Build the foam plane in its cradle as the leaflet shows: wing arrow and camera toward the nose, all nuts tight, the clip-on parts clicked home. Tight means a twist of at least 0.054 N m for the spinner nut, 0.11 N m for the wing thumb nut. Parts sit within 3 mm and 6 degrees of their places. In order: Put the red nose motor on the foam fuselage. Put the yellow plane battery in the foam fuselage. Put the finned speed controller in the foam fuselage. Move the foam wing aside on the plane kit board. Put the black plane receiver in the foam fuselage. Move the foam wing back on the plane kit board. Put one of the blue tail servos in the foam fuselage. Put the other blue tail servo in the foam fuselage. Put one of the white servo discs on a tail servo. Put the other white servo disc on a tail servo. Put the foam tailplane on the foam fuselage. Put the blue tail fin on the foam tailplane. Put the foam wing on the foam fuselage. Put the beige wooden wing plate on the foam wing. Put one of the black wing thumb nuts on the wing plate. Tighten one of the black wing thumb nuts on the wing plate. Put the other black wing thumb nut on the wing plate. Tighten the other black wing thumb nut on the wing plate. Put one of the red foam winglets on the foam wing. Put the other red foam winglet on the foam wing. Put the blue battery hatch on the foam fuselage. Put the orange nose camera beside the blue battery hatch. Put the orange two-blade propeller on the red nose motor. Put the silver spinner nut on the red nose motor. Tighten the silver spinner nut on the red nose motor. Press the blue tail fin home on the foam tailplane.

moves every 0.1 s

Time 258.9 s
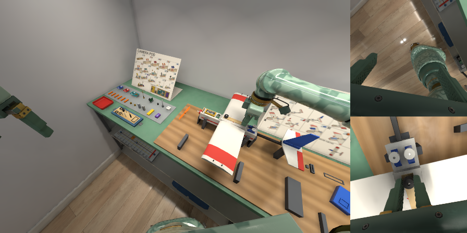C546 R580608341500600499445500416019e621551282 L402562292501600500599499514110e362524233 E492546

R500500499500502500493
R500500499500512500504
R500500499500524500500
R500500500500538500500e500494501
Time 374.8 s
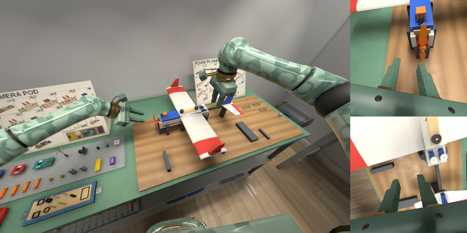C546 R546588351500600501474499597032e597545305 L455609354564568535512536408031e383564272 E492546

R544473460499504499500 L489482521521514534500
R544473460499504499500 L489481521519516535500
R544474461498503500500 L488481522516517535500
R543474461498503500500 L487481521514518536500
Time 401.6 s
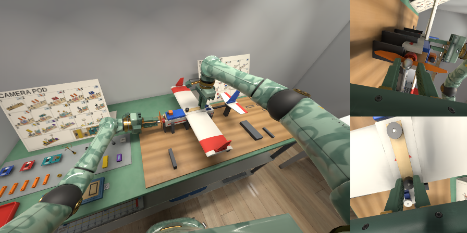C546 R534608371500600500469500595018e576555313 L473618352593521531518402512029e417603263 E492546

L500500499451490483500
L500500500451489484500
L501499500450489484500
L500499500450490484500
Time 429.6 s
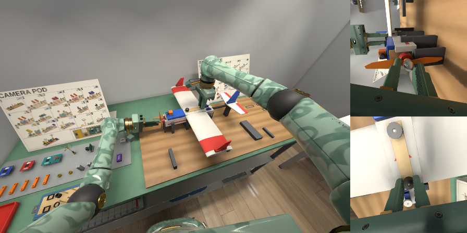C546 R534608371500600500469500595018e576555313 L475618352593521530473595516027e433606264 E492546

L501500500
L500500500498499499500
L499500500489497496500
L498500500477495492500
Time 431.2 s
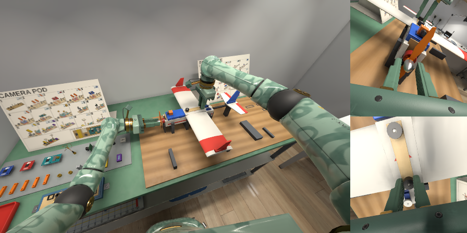C546 R534608371500600500469500595018e576555313 L475618353593521531536471411027e424605264 E492546

hold
hold
L500500500500501500485
hold
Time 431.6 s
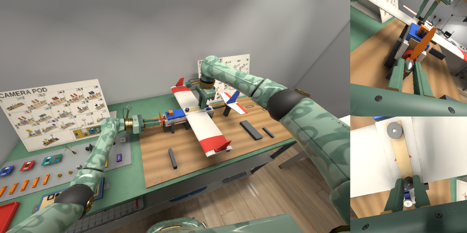C546 R534608371500600500469500595018e576555313 L475618353593521530535471411017e424605264 E492546

hold
L500500500
L500500500504500502493
L500500500513502505504
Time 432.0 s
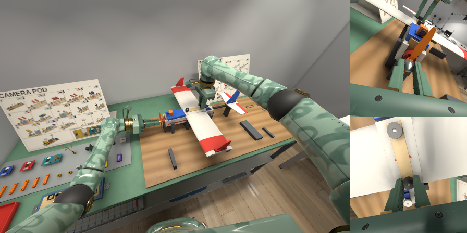C546 R534608371500600500469500595018e576555313 L475618353593521531535476410017e424605264 E492546

L500500500525505508500
L500500500539509513500
L500500500549511516500
L500500500553512517500
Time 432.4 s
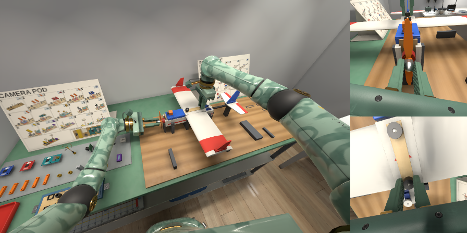C546 R534608371500600500469500595018e576555313 L475619352593521531521537410017e427605264 E492546

L500500500553512517500
L501500500553512518500
L501500500554512518500
L501500500553512518500
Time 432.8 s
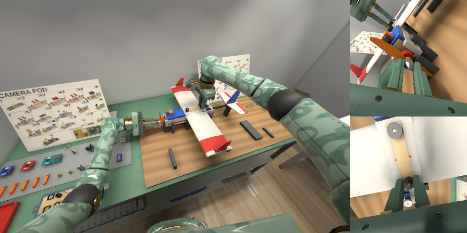C546 R534608371500600500469500595018e576555313 L475618353593521530492592462017e430606264 E492546

L501500500550511516500
L501501500541509513500e510501500
L501501500528506510500
L502501500514503506500
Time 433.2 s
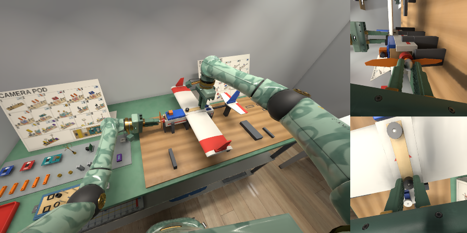C546 R534608371500600500469500595018e576555313 L475618352593521531474596514017e433606264 E492546

hold
hold
R500502500500500499514 L501501501500500500510
L501501501500500500509
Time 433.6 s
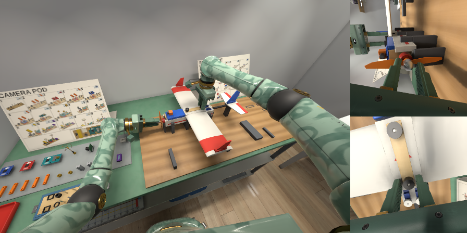C546 R534608371501600500469501595026e576555313 L475619352593521531474595516027e433606264 E492546

R500502500500500500500
hold
hold
R500495500 L498499499
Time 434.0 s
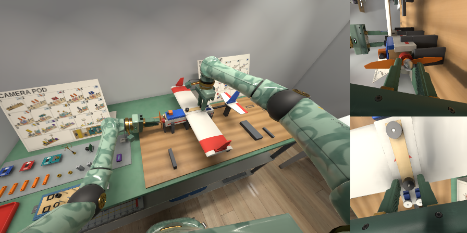C546 R534609371501600500469501595032e576555312 L475619352593521531474595515026e433606264 E492546

R500489500 L496498498
R500479499 L492496496
R500470498 L487494495
R500460499 L483492494
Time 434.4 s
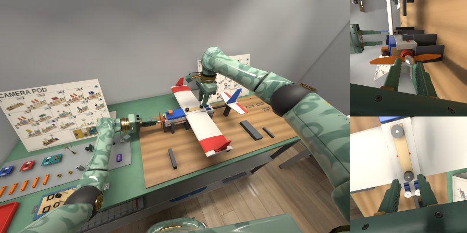C546 R534599371501600500469500595032e577551313 L470617351593521531473595515026e431606263 E492546

R500453499 L481490493
R500453499 L482485493
R501458499 L485479494
R500469499 L490469496
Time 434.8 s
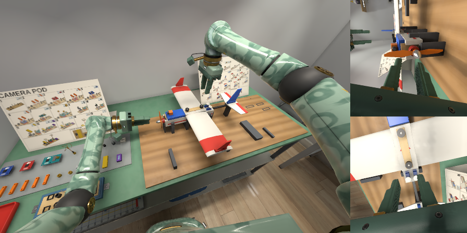C546 R534580371501600500469500595032e576540314 L463609349593521531473595515026e425607261 E492546

R500479500 L495458498
R500489500 L498453499
L499454499
L500463499e494492509
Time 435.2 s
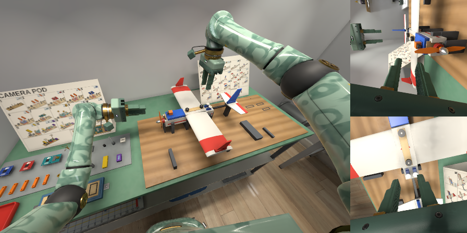C546 R534576371501600500469500595032e575537314 L462591348593521531473595515026e420604263 E492546

R500500499 L500475499
L501486499
L500494499
hold
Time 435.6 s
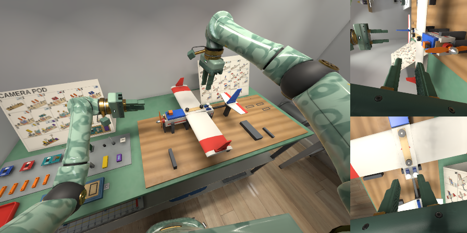C546 R534577371501600500469500595032e575537314 L462586348593521531473595515026e419602265 E492546

hold
R508500499500500500490
R518501499500501500500
R532502499500502500500
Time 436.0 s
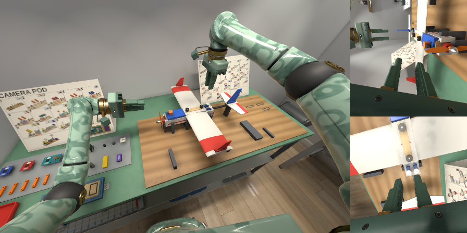C546 R539577371501600500470501595022e578537313 L462586348593521531474595515026e419602265 E492546

R544503498500503500500
R557505498500504500500
R564505497500504500500
R568505497500504500500
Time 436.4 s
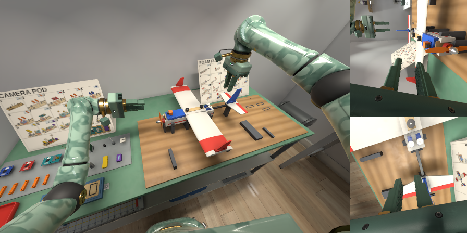C546 R563579370500600500475500597022e593539308 L462586348593521531474595515026e419602265 E492546

R569505497500504500500
R569506498500504499500
R567506498500504499500
R560505498500504500500
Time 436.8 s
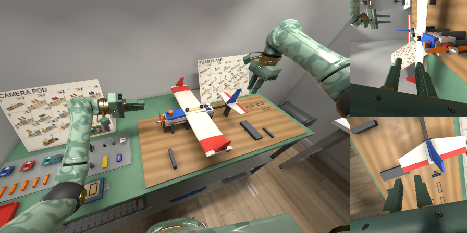C546 R592582369500600499481501598022e604542300 L462586348593521531474595515026e419602265 E492546

R551504498500504500500
R537502498
R523501499501502499500
R511501500
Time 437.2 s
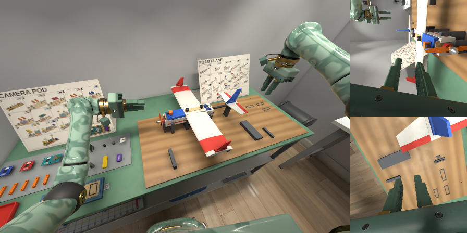C546 R606583368500600500485500599022e608542297 L462586348593521531474595515026e419602265 E492546

R503500500
hold
hold
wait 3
R499499500
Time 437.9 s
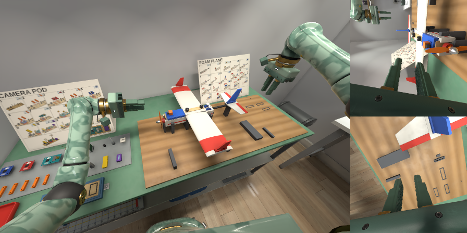C546 R606583368501600500485500599022e608542297 L462586348593521531474595515026e419602265 E492546

hold
hold
R500500499
B500500502
B501500511
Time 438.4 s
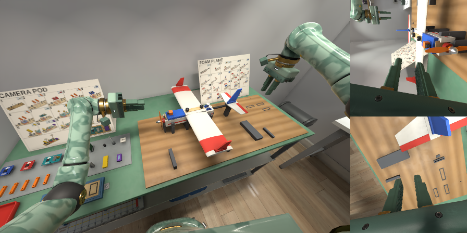C546 R606583368501600500485500599022e608542297 L462586348593521531473595515026e419602266 E492546

B502501528
L499500500 B503501543
B504501550
B504501545
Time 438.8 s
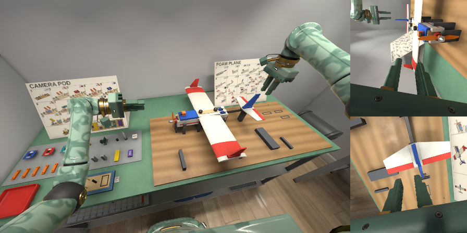C546 R606583368501600500485500599022e610542295 L462586348593521531474595515026e420602266 E492546

B503500530
hold
R502499499500500500500
hold
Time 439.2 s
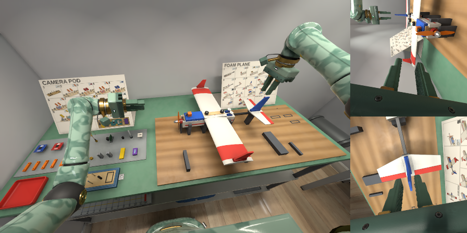C546 R606583368501600500485500599022e607542298 L462586348593521531473595515026e418602265 E492546

hold
hold
hold
R502500499
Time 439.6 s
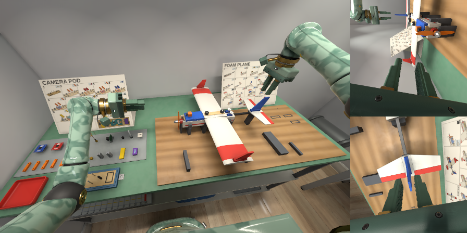C546 R606583368501600500485500599022e608542298 L462586348593521531474595515026e419602265 E492546

R503501499
R505502499
R508504499
R508506499499500501500
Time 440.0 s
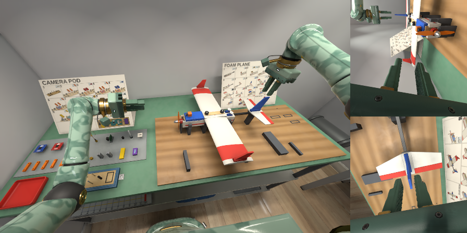C546 R609584368501600499485501599022e608543297 L462586348593521531474595515026e419602265 E492546

R507509499
R504512500
R502515500
R500518500
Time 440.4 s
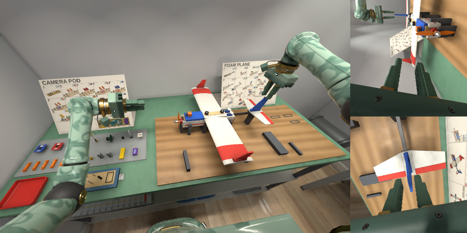C546 R610590368500600499485501599022e608545297 L462586348593521531474595515026e419602265 E492546

R500521500
R499523499
R500523499
R500522500
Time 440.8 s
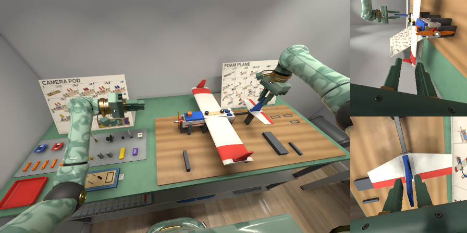C546 R610600368500600499485501599022e608549297 L462586348593521531473595515026e419602265 E492546

R500520500
R500513500
R500504499
hold
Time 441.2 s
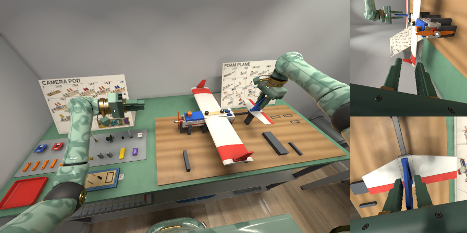C546 R610605368500600499485501599022e608552297 L462586348593521531473595515026e419602265 E492546

hold
R500500500500500500478
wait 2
R500499499
hold
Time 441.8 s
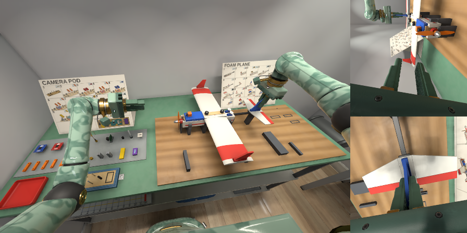C546 R610605368500600499485501599004e608552296 L462586348593521531474595515026e419602265 E492546

hold
R500497500
R500496500
R500494499
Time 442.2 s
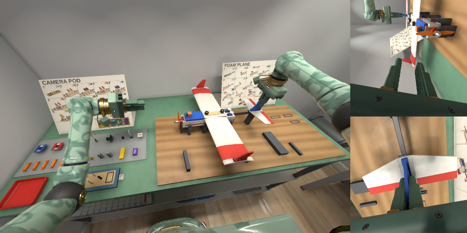C546 R610604368501600499485501599004e608552297 L462586348593521531474595515026e419602265 E492546

R500494499
R500497499
R501500499
R501504499
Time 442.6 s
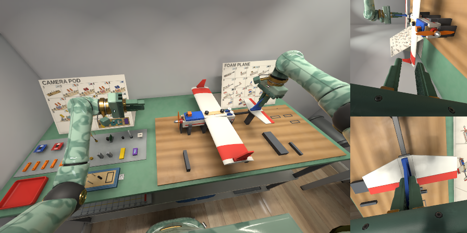C546 R610604368501600499485501599004e608551296 L462586348593521531474595515026e419602265 E492546

R500507499
R500508500
R500508500
R500509500
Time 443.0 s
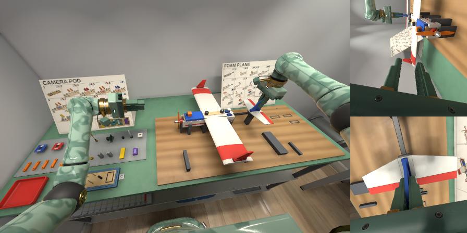C546 R610605369500600499485501599004e608552297 L462586349593521531474595516026e419602266 E492546

R500510500500500500500
R500507500
R500505500
R500502500
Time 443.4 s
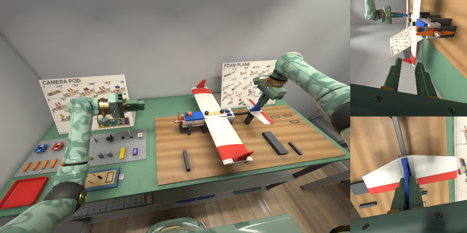C546 R610605368500600499485501599004e608552297 L462586348593521531474595515026e419602266 E492546

R500500500
R500499499
hold
hold
hold
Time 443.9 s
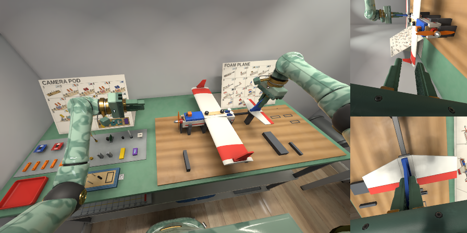C546 R610605368500600499485501599004e608552296 L462586348593521531474595515026e419602265 E492546

R500499500500500500516
hold
hold
hold
R500497499
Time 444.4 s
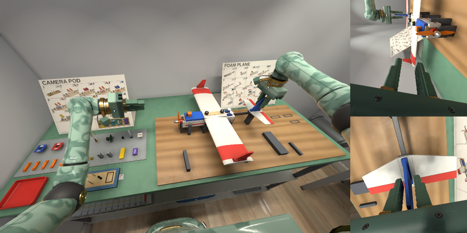C546 R610605368500600499485501599020e608552296 L462586348593521531474595515026e419602265 E492546

R500493499
R500485499
R500477499
R500468500
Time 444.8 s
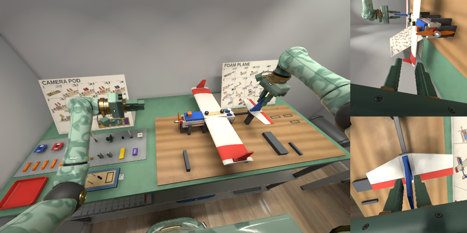C546 R610599368500600499485501599020e608550296 L462586348593521531474595515026e419602265 E492546

R499462500
R499461499
R500464499
R501470499
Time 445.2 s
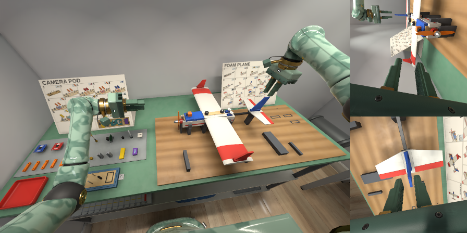C546 R610583368500600499485501599020e608543298 L462586348593521531474595515026e419602265 E492546

R500478499
R500488499
R500495500
hold
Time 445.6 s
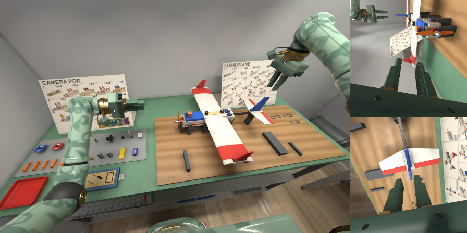C546 R610577368500600499485501599020e607540298 L462586348593521531474595515026e419602265 E492546

hold
hold
hold
hold
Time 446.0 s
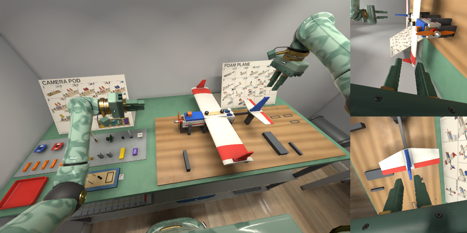C546 R610577368500600499485501599020e607540299 L462586348593521531474595515026e419602265 E492546

hold
hold
hold
hold
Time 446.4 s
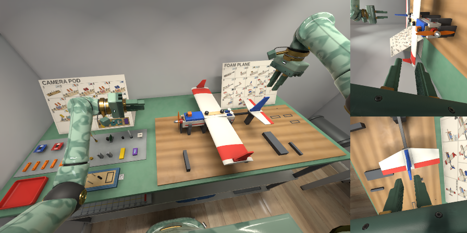C546 R610577368500600499485501599020e607540299 L462586348593521531474595515026e419602265 E492546

done
